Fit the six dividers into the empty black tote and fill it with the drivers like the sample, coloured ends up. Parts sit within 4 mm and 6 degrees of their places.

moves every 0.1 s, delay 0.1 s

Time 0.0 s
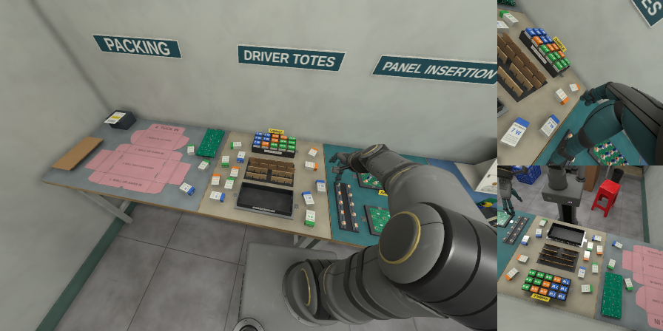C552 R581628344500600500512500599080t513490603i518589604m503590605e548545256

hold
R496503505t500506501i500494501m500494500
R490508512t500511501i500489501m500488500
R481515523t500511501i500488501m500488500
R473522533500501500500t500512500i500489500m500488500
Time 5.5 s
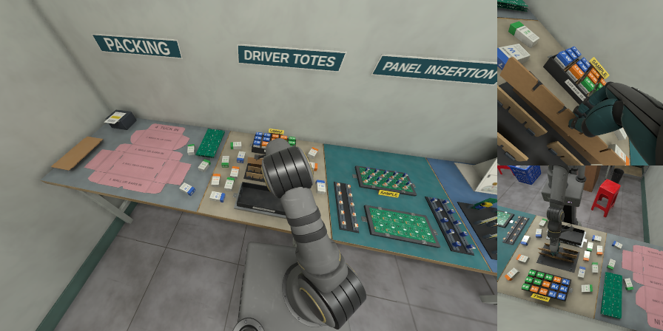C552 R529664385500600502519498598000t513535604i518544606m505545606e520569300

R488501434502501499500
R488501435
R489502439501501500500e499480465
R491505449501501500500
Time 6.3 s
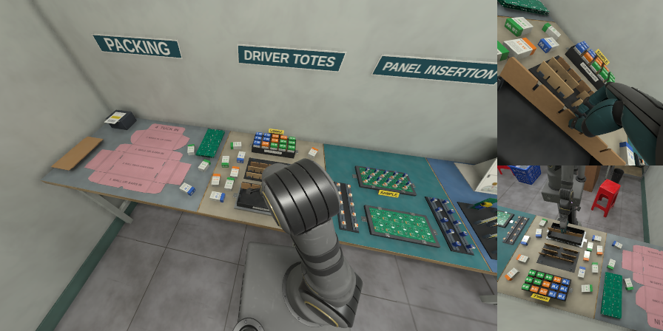C552 R522666350501600506521494598000t513535604i518544606m505545606e519555279

hold
hold
hold
hold
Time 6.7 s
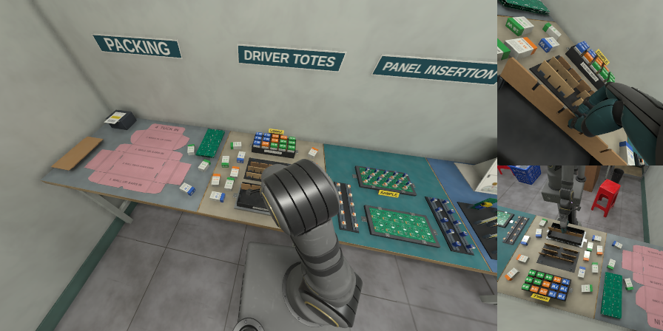C552 R522667350501600506521494598000t514534604i518543606m507544605e519555279

R500500501
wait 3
R501500500502501500500
R501501499505502500500t505529485i498480490m497487493
R501501498507502500500
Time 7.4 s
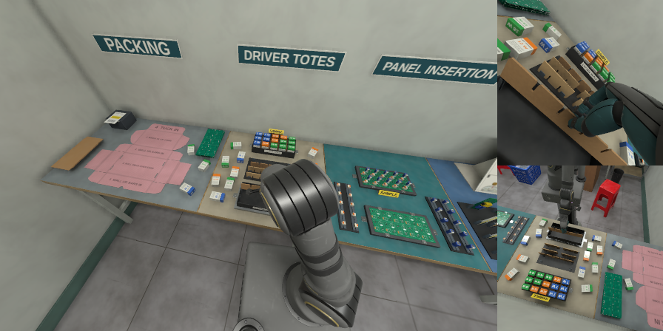C552 R522667350501600507521493598000t514534604i518543606m507544605e518555279

R501501498507502500500
R501502499m500490495
R501504500
R501507500
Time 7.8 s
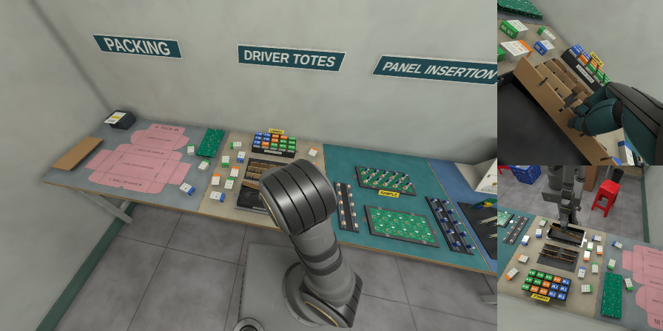C552 R522667349501599514523486596000t514534604i518544606m505543605e518556279

R501509500m497488493
R501509501
R501509500
R501506500m500491494
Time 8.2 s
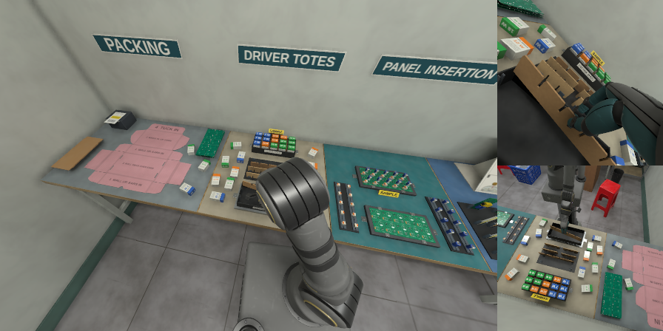C552 R522670349502599514523486596000t515534604i518544606m504543605e517557282

R501503500m500492495
hold
Rt503529484m499490494
Rm502493496
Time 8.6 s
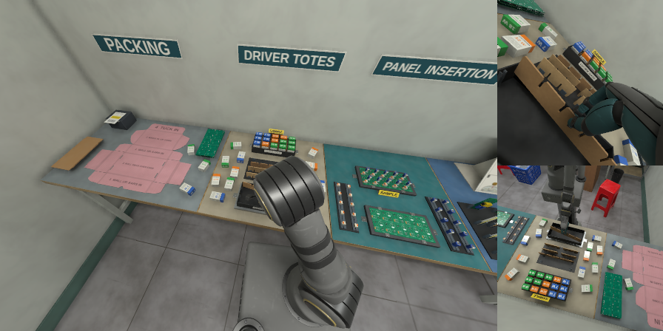C552 R522672349502599514523486596000t514534604i518544606m502543605e516558283

R501501500
R501509500
R501517500t503528485m500491495
R501521501
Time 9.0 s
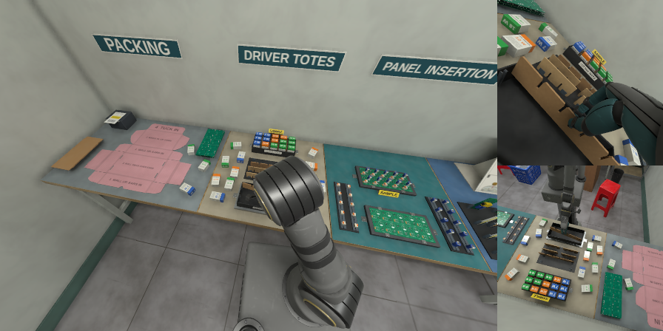C552 R522672349502599514523486596000t514535604i518544606m505544605e516559284

R500519501t502522490i498483493m500492496
R501513500t501508498i500494498m501497499
R501507500t500499500i499500500m501500500
Ri500502500m501501500
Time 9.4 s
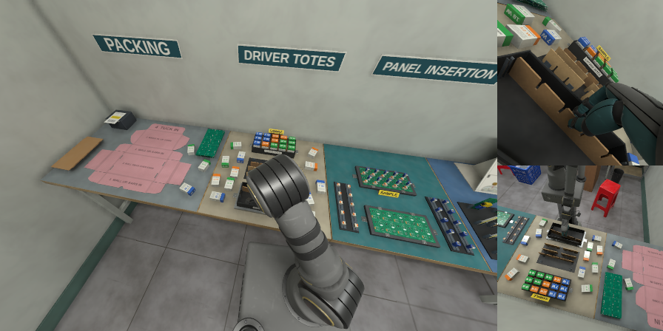C552 R522679349502599514523486596000t513533605i519544606m503544605e513564289

Rt500499499i500503500m501503500
Ri500503500m501503500
R501499500t500496500i500509500m501506500
R501490500t500493500i500514500m500506500
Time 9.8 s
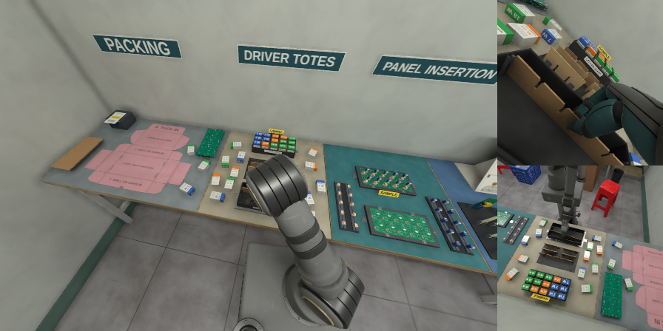C552 R522680349501599514523486596002t513531605i518545606m504546605e513564289

R501479502499500500500i500510498m499505500
R502467507498499501500t500497500i500503499
R504461516497499501500
R508463529496499501500i500497500
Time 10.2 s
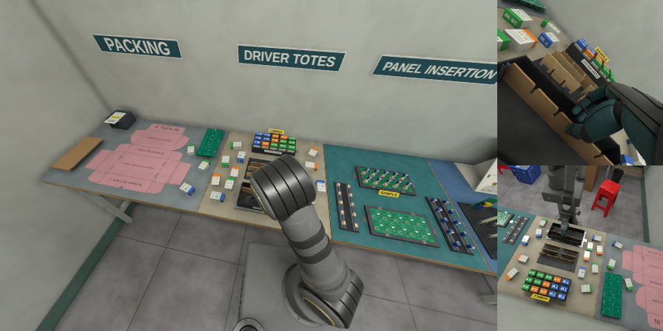C552 R522674350501599513523487596016t513525605i518555605m504552605e516560285

R511471541496499500500t499501500
R514482552496499500500
R516491557496499500500
R516498560496499500500
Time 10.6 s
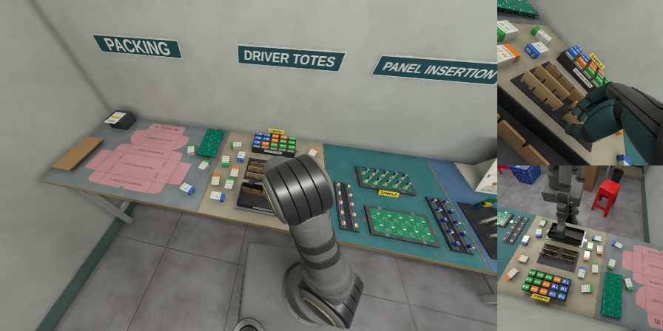C552 R526663362500600509522491597014t513526605i518553605m504553605e519557284

R516503559496500500500
R514510554497500501500
R513518547497500501500
R510524533497499501500
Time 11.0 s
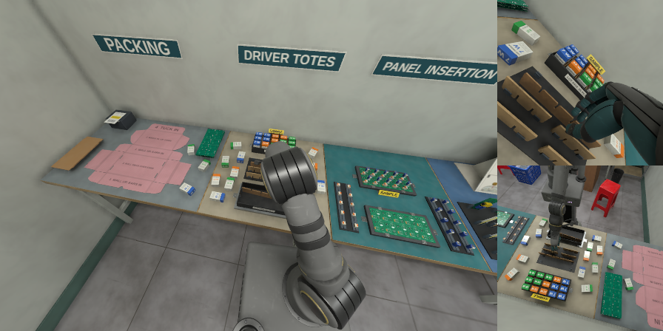C552 R531664383501600503521497598014t512526605i518553605m504553605e520566296

R506527520
R502519508
hold
R500502500500500500500
